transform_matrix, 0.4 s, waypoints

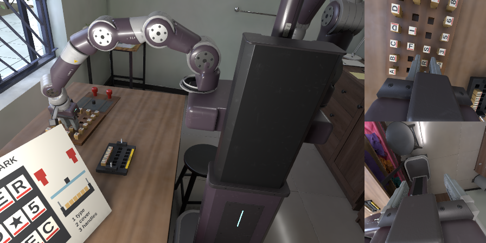R 306 -167 279, 0 0 -100, 0 -100 0, 94. L 82 680 47, 34 -3 -94, -9 -100 0, 26. Base. Camera -739 223 661, 84 1 -54, 8 -99 10
right matrix: 1.000 0.000 0.000 0.306 0.000 -1.000 -0.001 -0.167 0.000 0.001 -1.000 0.279; gripper: 0.094
left matrix: 0.937 -0.087 0.340 0.082 -0.082 -0.996 -0.030 0.680 0.341 0.000 -0.940 0.047; gripper: 0.026
base: 0.000 0.000 0.000

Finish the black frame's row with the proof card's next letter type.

left matrix: 0.934 -0.087 0.347 0.082 -0.082 -0.996 -0.028 0.679 0.349 -0.002 -0.937 0.046; gripper: 0.014
